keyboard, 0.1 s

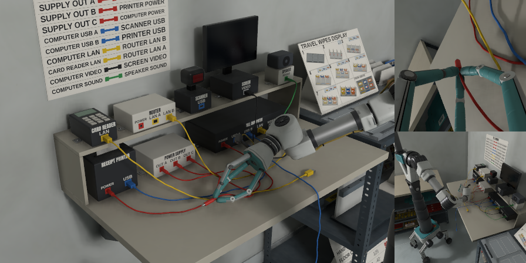R 51 720 1115, -71 44 -54, 35 90 27, 2, tips 0 -9 200, 6 3 200, -6 3 200. Base. Camera 1621, 0 42 91, 100 1 0

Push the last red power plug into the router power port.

> d3 r2 w3 x2
